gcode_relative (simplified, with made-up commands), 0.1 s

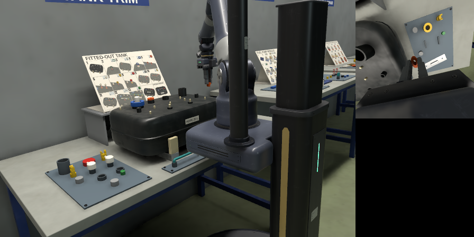R 454 -296 242, 0 -1 -100, 0 -100 1, 17. Base. Camera -521 791 447, 73 -64 -26, -67 -74 -7

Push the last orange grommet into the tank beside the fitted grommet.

G91 G1 X6.6 Y22.1 Z6.3 A0.0 B0.0 C0.0 S0.3
